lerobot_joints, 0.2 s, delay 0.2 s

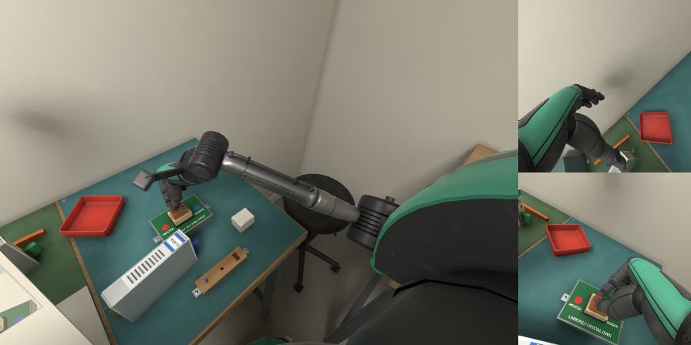R joints 30 31 -40 116 30 -75 42, 470 -46 90, -4 24 -97, 98 21 2, 0, tips 15 35 125, 16 52 126, 6 44 68, -10 41 61, -21 40 55. L joints 76 36 -43 98 50 -101 40, 560 171 334, 0 0 -100, -100 0 0, 96, tips 15 12 123, 21 -106 124, 4 -106 125, -13 -107 122, -28 -104 102. Torso joints 317. Base. Camera 95 -43 526, 59 -38 -71, -52 -85 3
{"right_j1.pos": 30.2, "right_j2.pos": 31.0, "right_j3.pos": -39.6, "right_j4.pos": 115.6, "right_j5.pos": 30.1, "right_j6.pos": -74.9, "right_j7.pos": 42.0, "right_grip.pos": 0, "right_thumb_x.pos": 15.3, "right_thumb_y.pos": 35.1, "right_thumb_z.pos": 124.7, "right_index_x.pos": 16.5, "right_index_y.pos": 52.3, "right_index_z.pos": 125.7, "right_middle_x.pos": 6.1, "right_middle_y.pos": 43.7, "right_middle_z.pos": 68.1, "right_ring_x.pos": -10.3, "right_ring_y.pos": 40.8, "right_ring_z.pos": 60.5, "right_little_x.pos": -21.4, "right_little_y.pos": 40.3, "right_little_z.pos": 54.7, "left_j1.pos": 75.9, "left_j2.pos": 36.2, "left_j3.pos": -43.2, "left_j4.pos": 97.8, "left_j5.pos": 49.6, "left_j6.pos": -100.7, "left_j7.pos": 39.7, "left_grip.pos": 100, "left_thumb_x.pos": 15.1, "left_thumb_y.pos": 12.0, "left_thumb_z.pos": 123.1, "left_index_x.pos": 21.1, "left_index_y.pos": -105.7, "left_index_z.pos": 124.2, "left_middle_x.pos": 4.0, "left_middle_y.pos": -106.2, "left_middle_z.pos": 125.3, "left_ring_x.pos": -12.5, "left_ring_y.pos": -106.9, "left_ring_z.pos": 121.6, "left_little_x.pos": -28.1, "left_little_y.pos": -104.4, "left_little_z.pos": 102.2, "t1.pos": 317.4, "forward.pos": 0.0, "left.pos": 0.0, "turn_left.pos": 0.0}

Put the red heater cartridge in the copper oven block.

{"right_j1.pos": 29.6, "right_j2.pos": 31.0, "right_j3.pos": -39.8, "right_j4.pos": 115.2, "right_j5.pos": 29.5, "right_j6.pos": -74.0, "right_j7.pos": 41.9, "right_grip.pos": 0, "right_thumb_x.pos": 15.3, "right_thumb_y.pos": 41.9, "right_thumb_z.pos": 122.8, "right_index_x.pos": 16.5, "right_index_y.pos": 51.2, "right_index_z.pos": 124.7, "right_middle_x.pos": 6.0, "right_middle_y.pos": 43.7, "right_middle_z.pos": 68.9, "right_ring_x.pos": -10.5, "right_ring_y.pos": 41.0, "right_ring_z.pos": 60.2, "right_little_x.pos": -20.7, "right_little_y.pos": 39.7, "right_little_z.pos": 55.5, "left_j1.pos": 75.9, "left_j2.pos": 36.2, "left_j3.pos": -43.2, "left_j4.pos": 97.8, "left_j5.pos": 49.6, "left_j6.pos": -100.7, "left_j7.pos": 39.7, "left_grip.pos": 100, "left_thumb_x.pos": 15.1, "left_thumb_y.pos": 12.0, "left_thumb_z.pos": 123.1, "left_index_x.pos": 21.1, "left_index_y.pos": -105.7, "left_index_z.pos": 124.2, "left_middle_x.pos": 4.0, "left_middle_y.pos": -106.2, "left_middle_z.pos": 125.3, "left_ring_x.pos": -12.5, "left_ring_y.pos": -106.9, "left_ring_z.pos": 121.6, "left_little_x.pos": -28.1, "left_little_y.pos": -104.4, "left_little_z.pos": 102.2, "t1.pos": 317.4, "forward.pos": 0.0, "left.pos": 0.0, "turn_left.pos": 0.0}
